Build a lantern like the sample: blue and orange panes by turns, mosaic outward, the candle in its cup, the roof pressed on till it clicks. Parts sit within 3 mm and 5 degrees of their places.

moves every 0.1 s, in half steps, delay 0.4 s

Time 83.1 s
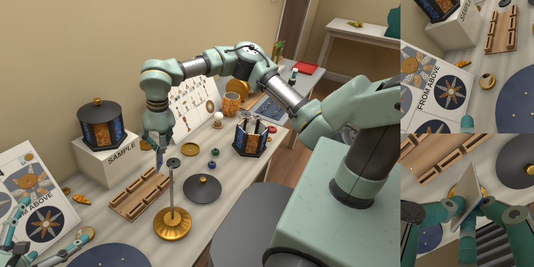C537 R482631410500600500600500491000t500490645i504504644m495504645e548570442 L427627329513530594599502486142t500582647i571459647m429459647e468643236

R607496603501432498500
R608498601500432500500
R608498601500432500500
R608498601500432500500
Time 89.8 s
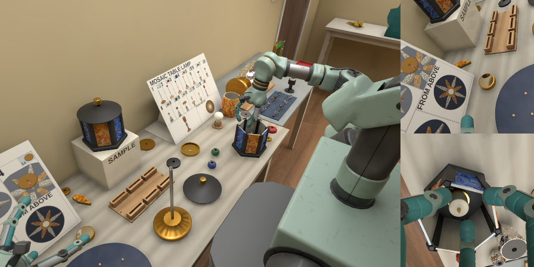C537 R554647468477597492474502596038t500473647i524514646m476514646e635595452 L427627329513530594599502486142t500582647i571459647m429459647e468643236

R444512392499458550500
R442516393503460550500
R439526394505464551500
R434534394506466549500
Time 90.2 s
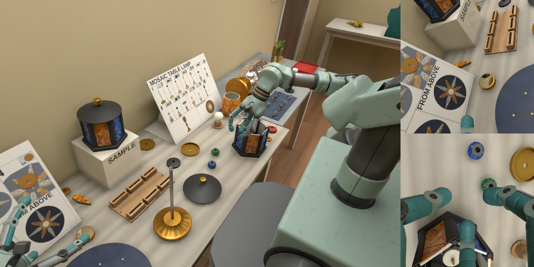C537 R544648450456588481451495587039t500473647i524514646m476514646e640599449 L427627329513530594599502486142t500582647i571459647m429459647e468643236

R430548399505470546500
R428562409507474541500
R435568426506480534500
R450564446504486524500
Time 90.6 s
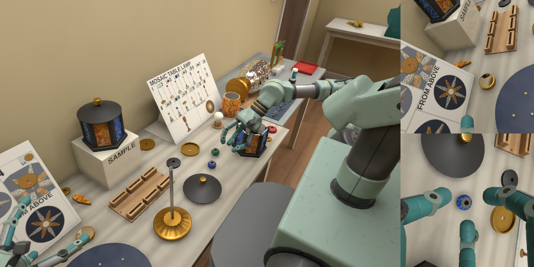C537 R534651433439574471437477575039t500473647i524514646m476514646e640600449 L427627329513530594599502486142t500582647i571459647m429459647e468643236

R468548465501492516500
hold
hold
hold
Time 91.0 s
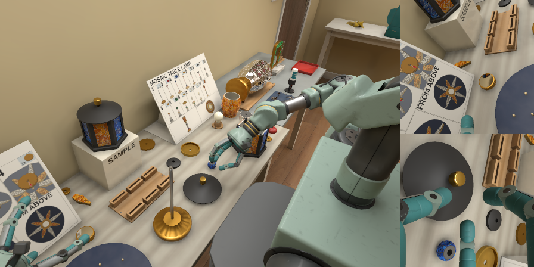C537 R523661420430562466434462565039t500473647i524514646m476514646e629600454 L427628329513530594599502486142t500582647i571459647m429459647e468643236

hold
hold
hold
hold
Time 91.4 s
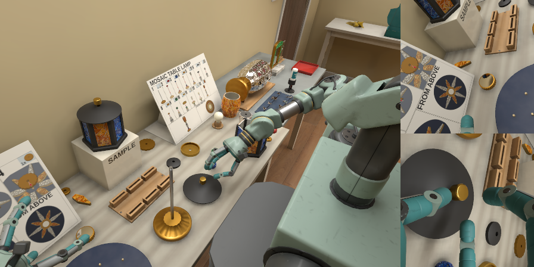C537 R521664418428560464435460564039t500473647i524514646m476514646e625601456 L427627329513530594599502486142t500582647i571459647m429459647e468643236

hold
R503498499
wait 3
R495510496
R488520492
R479534488
R472542485
R470540484
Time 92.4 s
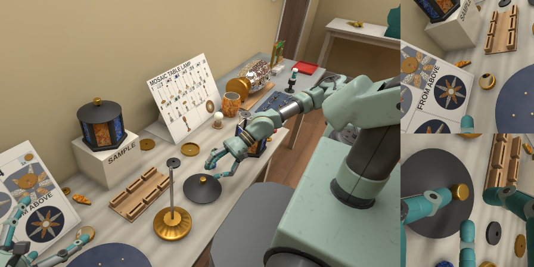C537 R521665418428560465435460564039t500473647i524514646m476514646e625601456 L427627329513530594599502486142t500582647i571459647m429459647e468643236

R471534482t500504500i497498500m503498500
R478524485t500505500i496498500m504498500
R485514489t500505500m504498500
R492506494t500505500i496498500m504498500
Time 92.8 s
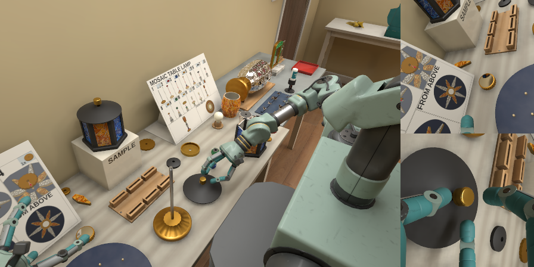C537 R516672416428560464435460564038t500473647i524514646m476514646e618604458 L427628329513530594599502486142t500582647i571459647m429459647e468643236

R497502496t500505500i496498500m504498500
Rt500504500m504497500
Rt500505500i496498500m499499500
Rt500501500
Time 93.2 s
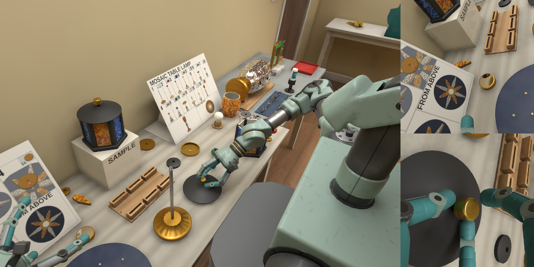C537 R513674415428560464435460564029t500479646i520511646m481512646e614607458 L427627329513530594599502486142t500582647i571459647m429459647e468643236

Ri499499500
R500490500t500507497i492495496m510493496
R502472501t500514493i485491491m518488491
R501438503t500519491i479488487m523486487
R500402504t500513494i487493493m516490492
R502372505500502500500
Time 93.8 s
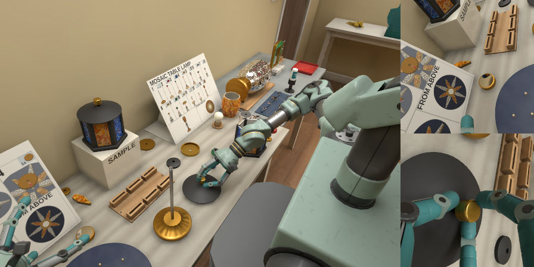C537 R513674414428560464435460564024t500481647i516510647m481512647e614608458 L427627329513530594599502486142t500582647i571459647m429459647e468643236

R504358506501504498500t500514494i485492492m517489491
R516362518501510498500t500516492i483491490m520488489
R533380538502518496500t500517491i481489488m521486487
R555412563502526496500
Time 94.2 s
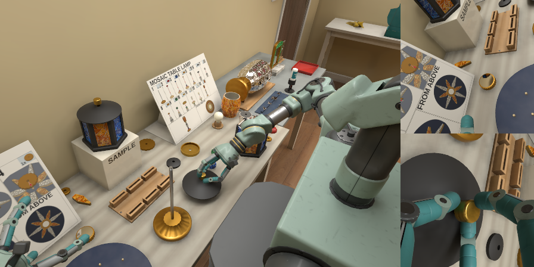C537 R513665415428560465435460565021t500483646i515508646m483511646e617602458 L427627329513530594599502486142t500582647i571459647m429459647e468643236

R568446580501532494500
R578474589501538494500i481490489
R581490591501542494500
R581496591502546496500
